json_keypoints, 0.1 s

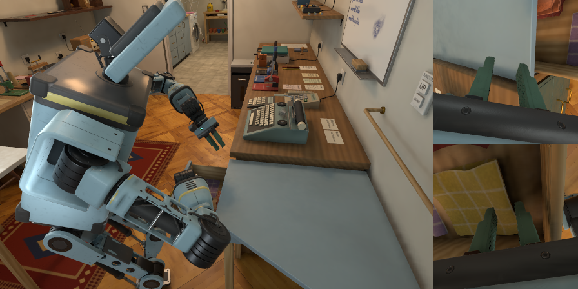R 283 -16 667, 4 14 -99, -30 -94 -15, 25. L 430 171 858, 52 -43 -74, -57 47 -67, 30. Base. Camera 312 -733 1459, 10 83 -55, 99 -14 -4
{"right": {"points": [278.6, -32.8, 785.7, 290.3, 5.6, 670.4, 276.7, -36.9, 663.7]}, "left": {"points": [367.7, 222.7, 946.6, 415.0, 182.8, 840.8, 444.0, 159.1, 874.7]}, "base": [0.0, 0.0, 0.000]}

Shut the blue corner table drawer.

{"right": {"points": [278.7, -34.6, 791.7, 290.3, 3.6, 676.3, 276.7, -38.8, 669.7]}, "left": {"points": [367.7, 223.0, 946.8, 415.1, 183.0, 841.0, 444.0, 159.3, 874.9]}}
